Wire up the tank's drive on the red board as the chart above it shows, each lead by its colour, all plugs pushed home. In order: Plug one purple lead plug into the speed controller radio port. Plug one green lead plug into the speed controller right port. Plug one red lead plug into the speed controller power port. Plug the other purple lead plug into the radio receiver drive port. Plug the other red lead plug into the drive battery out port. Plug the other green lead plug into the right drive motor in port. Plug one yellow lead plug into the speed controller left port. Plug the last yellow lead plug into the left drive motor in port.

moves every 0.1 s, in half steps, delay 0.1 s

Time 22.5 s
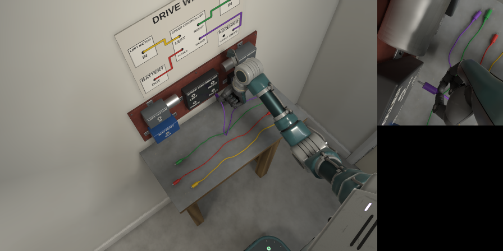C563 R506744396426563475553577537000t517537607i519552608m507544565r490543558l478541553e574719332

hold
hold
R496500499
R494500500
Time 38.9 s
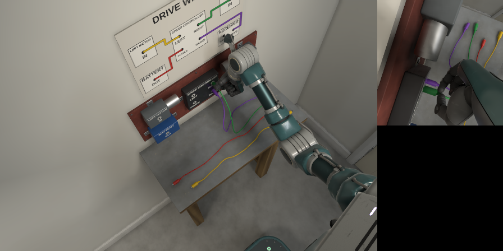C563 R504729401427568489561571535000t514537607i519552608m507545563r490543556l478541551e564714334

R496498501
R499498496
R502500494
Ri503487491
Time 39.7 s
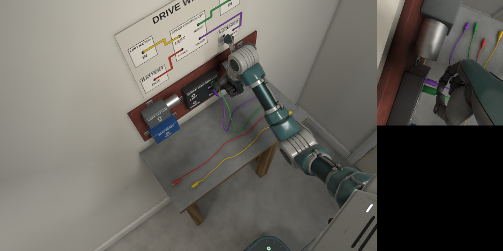C563 R504729401427568489561571535000t517537606i520554607m506544567r490542559l479541553e565715333

R509490498t500492502i497510501m500500506r500499505
R519484497500498500500i499504500l500500502
R542490482503490495500t500499500r500500501
R560500469506480485500i500499500r500500501e554516500
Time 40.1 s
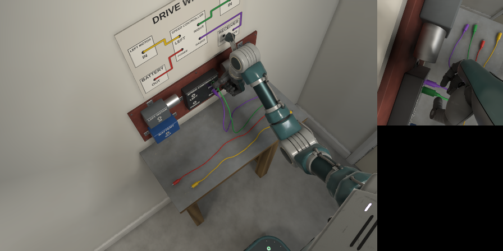C563 R506728401427568489561571535012t517528607i517566608m506543574r490540565l478540557e566715334

R571514467510464470500l500500501
R569524475515448459500
R560530483517442453500
R554532485517440451500
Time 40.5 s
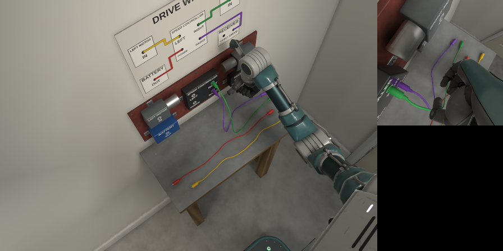C563 R523732395451584477561552560012t517528607i517566608m506543574r490540566l478540559e582717335

R549534488517440451500l501499501
R546534490517442453500
R546536492517442453500
R543536493517442453500
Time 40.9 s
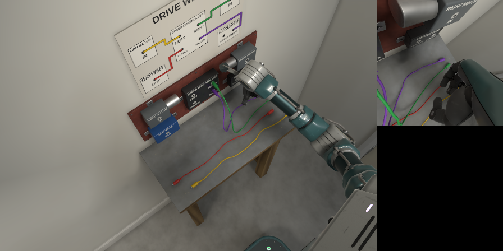C563 R534739394489596476544526586012t517528607i517565608m506543574r490540566l479539560e591715337

R541538494517442453500
R539540494517440453500e558482501
R539544494517440453500e558480499
R538546496517442453500
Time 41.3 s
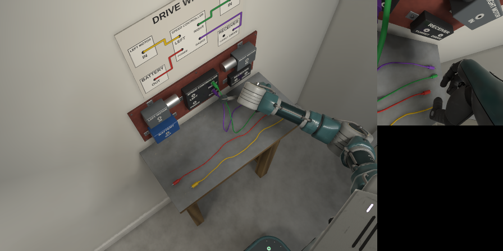C563 R545747394531595494507504600012t517528607i517565608m506543574r490540566l479539560e603712337

R538548498519442453500
R538554498519442453500
R535564499516442455500
R532570503515446459500
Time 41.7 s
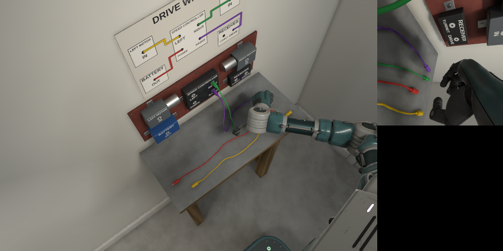C563 R555759395560574530459497591012t517528607i517565608m506543574r490540566l479539560e617708335

R521568506510462472500
R510556509506482487500
R501532504
hold
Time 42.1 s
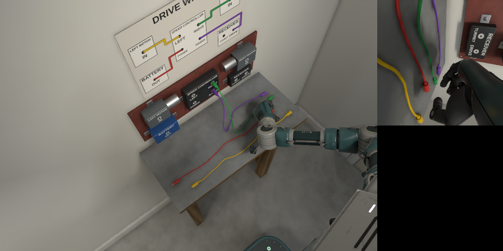C563 R559772398563560549438501579012t517528607i517565608m506543574r490540566l479539560e618710333

R501498498500500500500
hold
hold
hold
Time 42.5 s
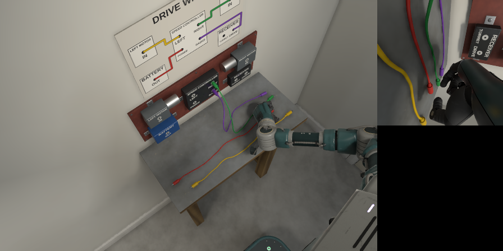C563 R559773398563560549438501579012t517528607i517565608m506543574r490540566l479539560e618710333

hold
hold
R501496498
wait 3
R506514516500502500500
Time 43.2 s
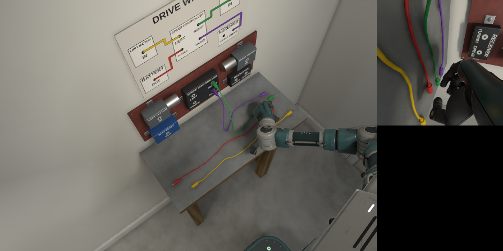C563 R560772398563560549438501579012t517528607i517565608m506543574r490540566l479539560e618710333

R510532534
R507536529500502500500
R501532511e485508502
R501518498
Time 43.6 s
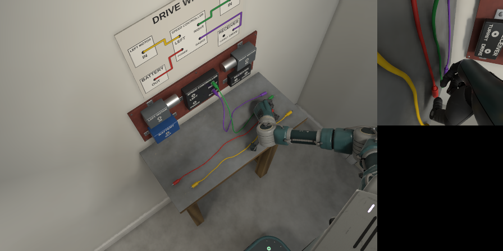C563 R561779404564560548440501580012t517528607i517565608m506543574r490540566l479539560e614712333

hold
Rt501500500
R501504496
R501504496500500500500t501503500i500497500
R501502496t501505500i501495500
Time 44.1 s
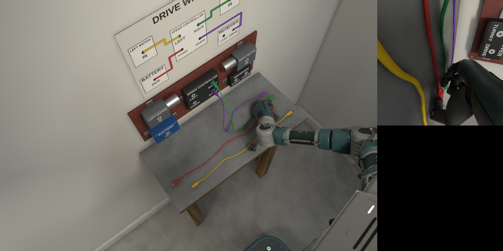C563 R561780404564560548439500580011t517528606i517565608m506543574r490540566l479539560e614712333

R502500494
Ri501495500
Ri500495500
Rt500501500i500495500
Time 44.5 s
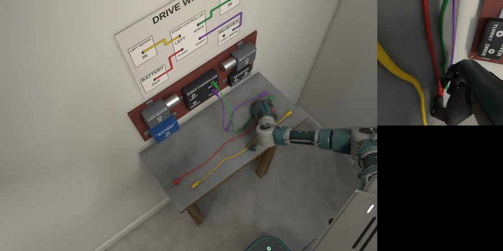C563 R561779404564560548439500580005t517533606i518561608m506543574r490540566l479539560e615712333

Rt500502500i500495500
Ri500499500
R501500496t501502499i501497498m500500499r500500499l500500499
R501494496t501505497i501493496m500500497r500500497l500500498
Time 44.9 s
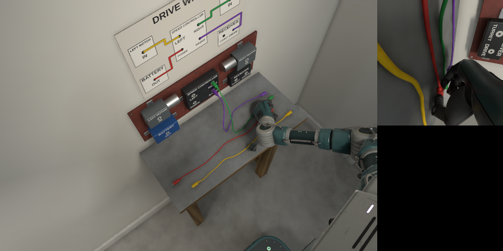C563 R561779404564560548440500580002t517534607i518559608m506543574r490540566l479539560e615712333

R501484496t501508495i502490494l501500497
R501474496t501506496i502492496m500500497r500500497
R499470496t500505498i501494498m500500497r500500497l501501497
R499480496t500504499i501496499m500500497
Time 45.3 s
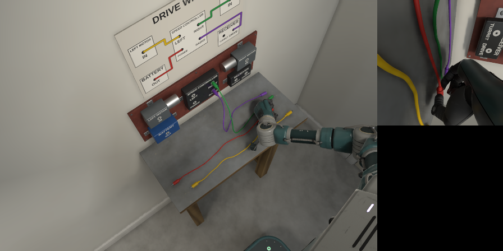C563 R561776404564560548440500580002t518534606i519558608m506543571r490540563l479539557e616710334

R499490498i500496498m500500497r500500497l500500498
Rm500500497r500500497l500500498
Rm500500497l500500498
hold
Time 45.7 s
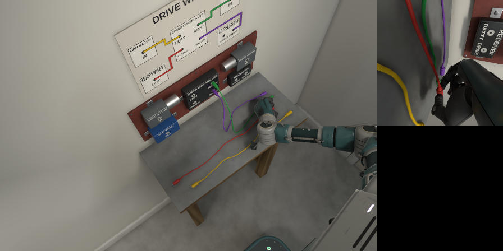C563 R561774404564560548439501580002t518534606i518558608m506544567r490540559l479539554e617710334

R501486496m500500497r500501498l500501498
R504454493m500501498l500501499
R504418485499494496500t500503499l500501499
R495394474499480487500r500502500l500501500
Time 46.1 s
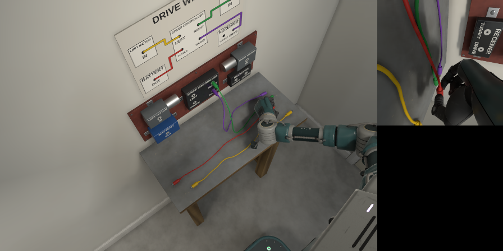C563 R562768403564560548439501579002t518534606i518558608m506544564r490541557l478540552e621706335

R475386462497466479500t500504498i501495497e536440520
R453394450496454470500t500505497r499502499l500501499
R435408441493444463500t500506497i501494497m500501499
R418426436492438461500t501507497i502493496
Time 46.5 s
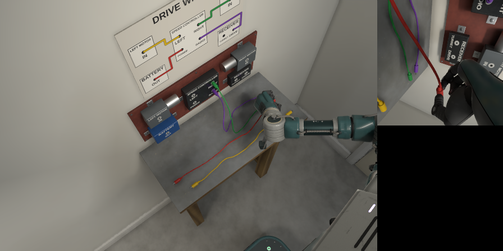C563 R555745395557550564421515559002t518534606i518558608m506544564r490543557l478542551e626695339

R405442437492436459500i502492496
R396458439493432457500
R391468444494432459500t501508497
R387480449494434459500e433494532
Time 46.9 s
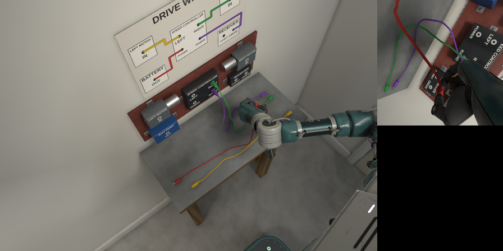C563 R534733383534540585411544515003t518534606i519557608m506545563r490543556l478542551e617694344

R385490457494436461500
R382498470493440463500
R380506484493444465500
R380512507496452470500
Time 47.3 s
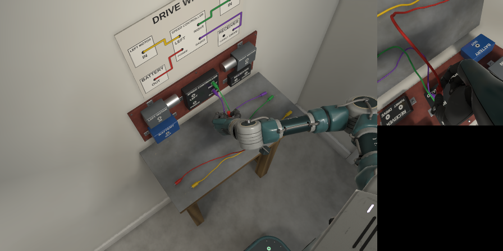C563 R507731376504538592430567475002t518534606i519558608m506545563r490543556l478542551e598693350

R394518525496464478500
R424518536
R454512533
R483506518499498502500
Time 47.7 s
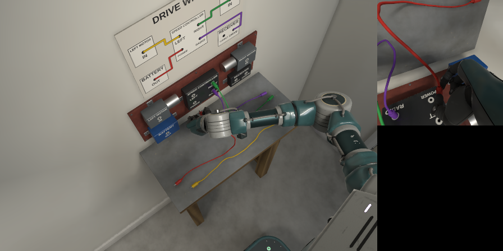C563 R486735382490541591446575460002t518534606i519558608m506545563r490543556l478542551e582693351

hold
Rt500506497i500494497
Rt500503498i499496498
Ri500496498m500499501l501500501
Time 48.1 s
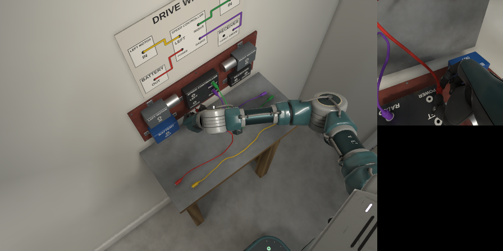C563 R485736383489541591446574460002t518534606i519558608m506545563r490543556l478542551e582693351

Rm500499502r500500501
R499500496l501499501
hold
hold
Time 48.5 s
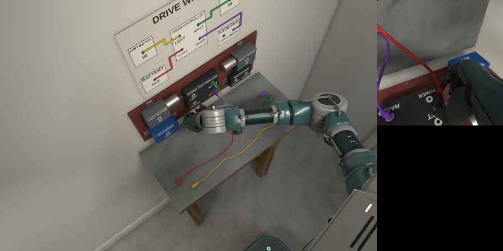C563 R485736383489541591446574460002t518534606i519558608m506544564r490543557l479541552e582693351

R502508507
R506516516499502498500
R506522524
R501520527497502497500
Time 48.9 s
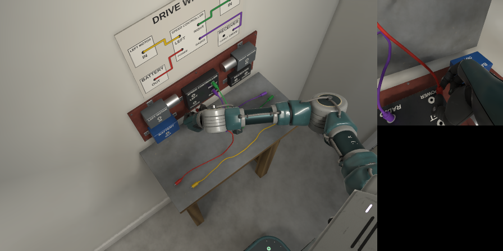C563 R486738386490542590447574460002t518534606i519558608m506544565r490543557l479541552e582693351

R497514526
R492506521
R490502514
R491498510
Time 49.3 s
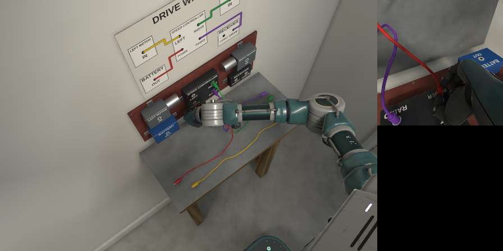C563 R485741391491543590447574459002t518534606i519558608m506544565r490543557l479541552e580693351

R492498508
R494498507
Rt500504499i500495498
Rt500505498i501494497m500500499
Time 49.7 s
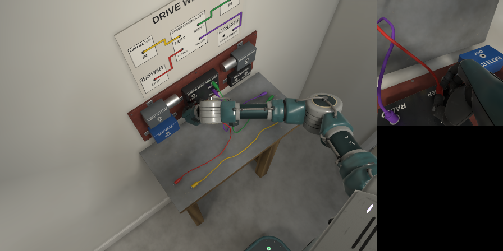C563 R484741393491543590447574459002t518534606i519557608m506544565r490543557l479541552e579693351

Rt500506498r500500499l500501499
Rt500507497i501493497
Rt500508496i501493496m500501499
Ri501492496
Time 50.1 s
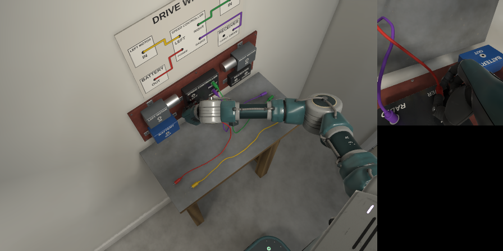C563 R484741393491543590447574459002t519534606i518557608m506544564r490543557l478542551e579693351

Rr500501499
Rt500512494i502488494r500501500
R498496499499502498500t501519489i504483489m500499501r500500501l500500501
R496496501497502497500t502522486i505480486r500499500
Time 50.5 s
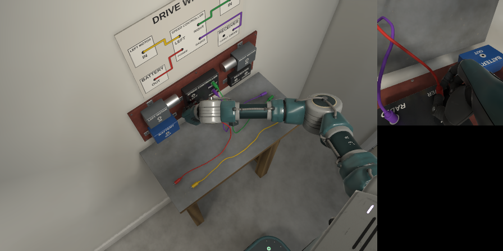C563 R484741393491543590447574459003t519534606i518557608m506545563r490543556l478542551e578693351

R492496506m500499500r500500499l501500500
R489496510m500500499l500500499
R489496511
R491496512t500514493i503487493
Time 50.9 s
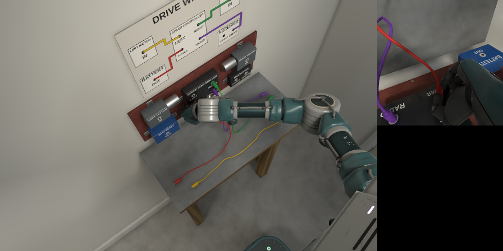C563 R483741394492545589448574458002t520534606i519557607m506544563r490543556l478542551e576692351

R496498507t499502499i500497499m500500501l500500501
R502498501t499499500i500501500r500500501
R509500490t499498500
R516498479t499497501i500502500
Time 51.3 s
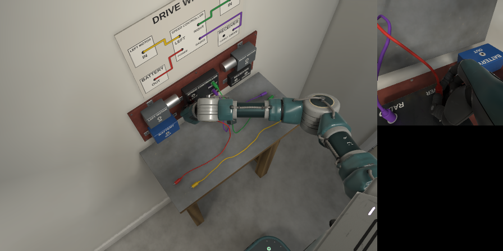C563 R483741394492545589448574458003t521533606i518558607m506544564r490543556l478542552e577693351

R520498472t500497501i500503500
R517496474t499494501i499507500m500499503r500499502l501499502
R509498484t498497500m500500506r500500503l501499503
Rm500500506r500498506l501498505
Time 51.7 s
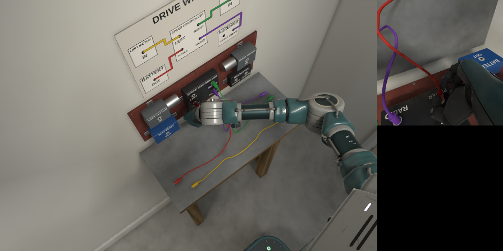C563 R486741390492545589448574458010t520528607i518563608m506544565r490542558l478541553e581693351

Rm500500506r500500504
Rm500499505r500500502l500500503
Rt499505499i500496500r500499504l501499503
R502500494i500495500m500500502
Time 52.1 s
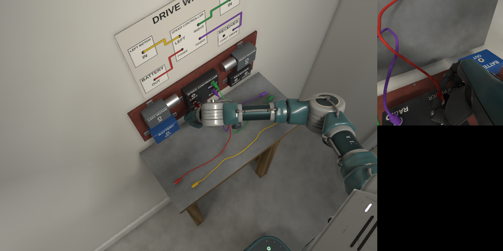C563 R486741390492545589448574458012t518528607i517566608m506543573r490542563l478540557e581693351

Rt500505500i501495500
Ri501495500
Ri501495500
Rt500501500i500495500
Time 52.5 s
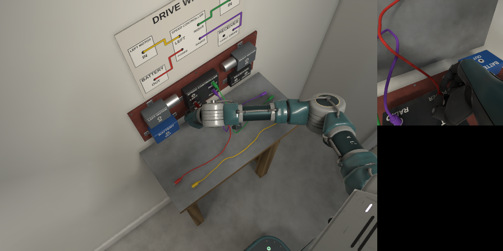C563 R487741389492545589448574458004t518533607i518560608m506543574r490540566l479539559e581693351

Rt499502500i500495500
Rt500503500i501495500
R498498499t500504500i501495500
R496498501i501495499
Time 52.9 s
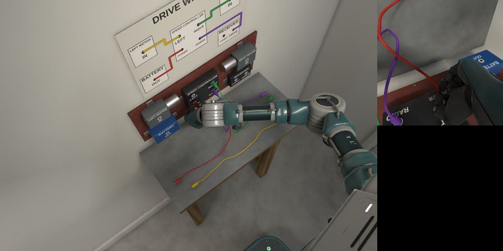C563 R487741389492545589448574458000t517535607i519554608m506543574r490540566l479539560e581693351

R493496504t500503498i500496498
R490496508t500509495i501491494m500500497r500500497l500500498
R487496509500500500500t501514492i503487491
R486494513m500500497r500500497l501500497
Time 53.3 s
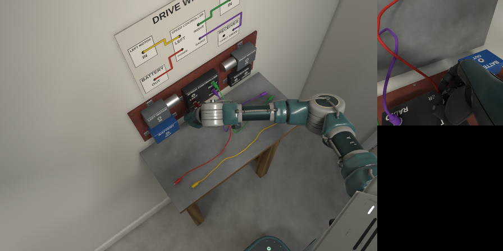C563 R486741389492545589448574458000t519535606i519553608m506544573r490540565l479539559e580693351

R487496517m500500497r500500497l501501497
R489496518m500500497r500500497
R494500513t500510495i502491495m500500497r500500497l500500498
Rt500511495m500500497r500500497l500500498
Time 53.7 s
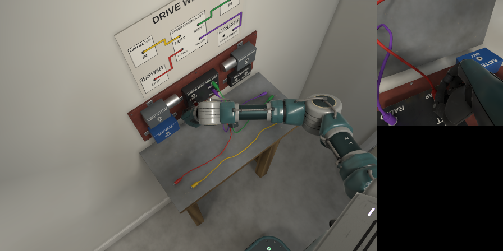C563 R484741390492545589448574458000t519539604i520549605m507544569r490540561l479540555e578693351

Rm500500497l500500498
Ri502490495m500500497r500501497l500501498
R505504503m500500497l500501498
R506504502t501510495i502492495
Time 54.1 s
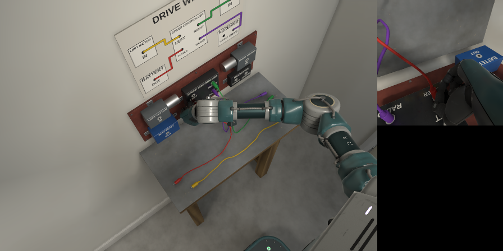C563 R482740392492545589448574458000t518539605i520549606m507544565r490541558l479540553e577693351

R503502497t500503498i500500498m500500502r500499502l500500502
R500500494t499494501i498511501m499500508r500499504l501499505
Rt499490503i498516502m500500506r500499508l500499505
R504500493t499490501
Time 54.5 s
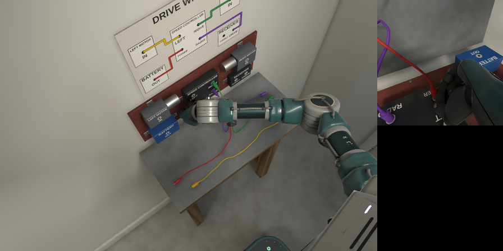C563 R483740391492545589448574458000t518538605i519555606m506543569r491540560l479540555e577693351

R509502490t500491502m500500502r499501503l500500502
R514502487t500496500m500500504r500500502l500500502
R516502488t500499500r500500501
R514502487r500500501
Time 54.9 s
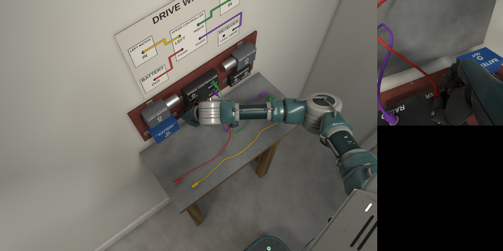C563 R485741390492545589448574458012t517527607i518565608m507543573r490540565l478539558e580693351

R508502492l501500501
hold
hold
R501500498t500502500i500498500
R500502500t500505500i500495500
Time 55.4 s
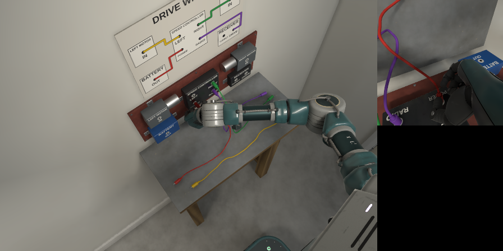C563 R486741389492545589448574458011t517528606i518565608m507543574r490540566l479539559e581693351

R502502501i500495500
Ri501495500
R499500498i501494500
Rt500501500i501495500
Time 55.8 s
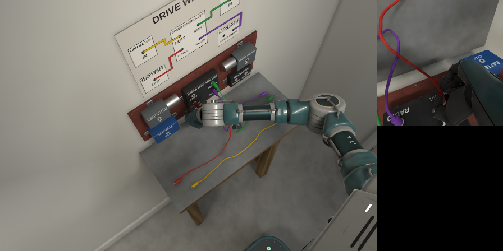C563 R487742390492545589448574458004t517533606i518560608m507543574r490540566l479539559e581693351

Rt500502500i500494500
R499498498t500503500i500495499
R496496501t500504500i500495499
R493496502t500499500i500499500
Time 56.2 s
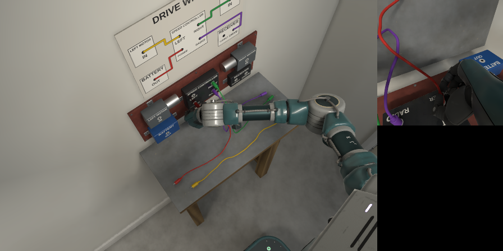C563 R486742390492545589448574458000t517535607i519554608m507543574r490540566l479539559e581693351

R490494506t500504498i501495497m500500499r500500499l500500499
R490494508t500509495i502490494m500500497r500500497l500500497
R489494511t501513494i503487492
R488496513m500500497r500500497
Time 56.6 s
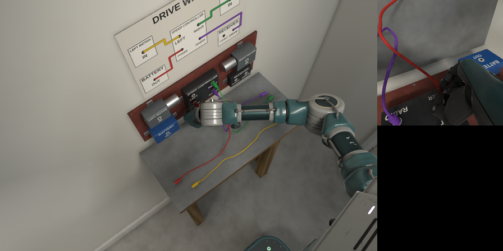C563 R486741390492545589448574458000t519535606i519554608m507544573r490540565l479539558e580693351

R489496511m500500497r500500497l501501498
R488496513m500500497l501501498
Rm500500497r500500497l500501498
hold
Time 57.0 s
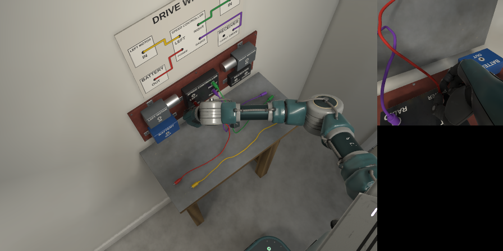C563 R485741390493545589448574458000t519535606i519553608m507544569r490540561l479540555e578693351

Rm500500497r500500497l500500498
hold
Rt500513494m500500497r500501498l500501498
hold
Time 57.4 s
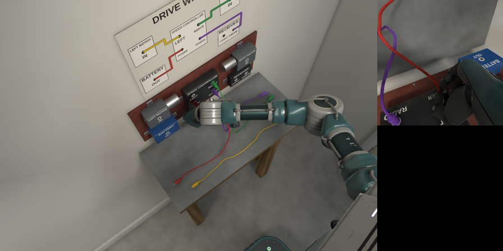C563 R485741390493545589448574458000t519535606i519553608m507544566r490540558l479540553e578693351

R491496510
R495498503m500501498r499501499l500501499
R499498498
R499498496
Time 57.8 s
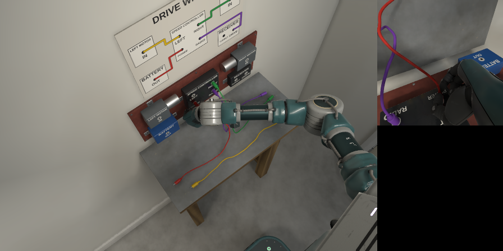C563 R485741390492545589448574458000t519535606i519553608m507544564r490541557l478542552e579693351

R499498496t500512494i503489493m500500501r500501500l500499500
R499498498t499506497i501498496m500500502r500500503l500499501
Rt498498500i499508499m499499507r500499504l501498504
Rt498494501i498512499m500497508r500499508l501498505
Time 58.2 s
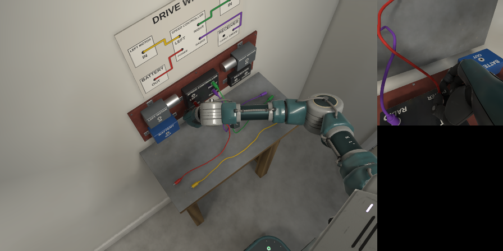C563 R485742390492545589448574458000t519535606i519553608m507544564r490541558l478541552e580693351

R496496493t498492502i498513501m500499508r500499506
R493488488t498492502i499507500
R500480471t499495500i500502500m500501503r500500502l500500502e503490505
R519476445t500499499
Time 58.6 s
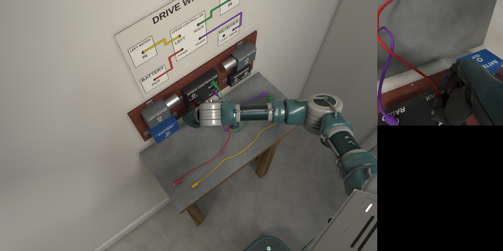C563 R484740389492545589448574458013t517527608i517566607m507543573r490540565l479540557e579693351

R546472430t500502499l500500502
R575470429
R596472449501512504500
R608480484503530511500l501500501
